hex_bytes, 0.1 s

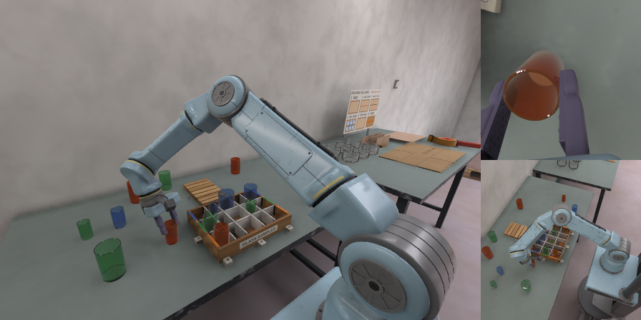R -219 419 521, 31 94 -17, -46 -1 -89, 39. Base. Camera 476, 0 35 94, 100 -1 0

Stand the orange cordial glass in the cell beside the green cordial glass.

80B8037E2800800800FBB800800800
